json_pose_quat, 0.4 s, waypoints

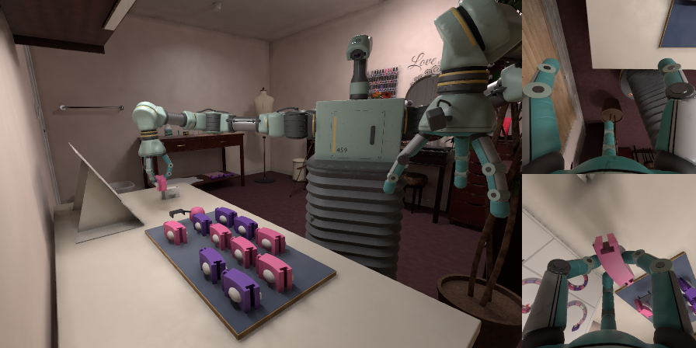R 274 -707 129, -4 5 -100, 16 99 4, 28, tips 0 -20 144, 25 14 146, -17 7 143. L 547 144 232, 0 0 -100, 0 -100 0, 142, tips 0 82 147, 71 -41 147, -71 -41 147. Base. Camera 1026 6 356, -91 -35 -22, -35 94 -2
{"right": {"position": [0.274, -0.707, 0.129], "rotation": [0.021, -0.082, -0.996, -0.021], "gripper": 0.028, "thumb": [0.000, -0.020, 0.144], "index": [0.025, 0.014, 0.146], "middle": [-0.017, 0.007, 0.143]}, "left": {"position": [0.547, 0.144, 0.232], "rotation": [0.001, -1.000, 0.000, 0.001], "gripper": 0.142, "thumb": [0.000, 0.082, 0.147], "index": [0.071, -0.041, 0.147], "middle": [-0.071, -0.041, 0.147]}, "base": [0.000, 0.000, 0.000]}

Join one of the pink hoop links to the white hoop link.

{"right": {"position": [0.206, -0.797, 0.114], "rotation": [0.019, -0.437, -0.899, -0.032], "gripper": 0.014, "thumb": [0.001, -0.014, 0.142], "index": [0.005, 0.001, 0.136], "middle": [-0.006, 0.009, 0.139]}, "left": {"position": [0.547, 0.145, 0.232], "rotation": [0.000, -1.000, 0.000, 0.000]}, "base": [0.001, 0.000, 0.001]}
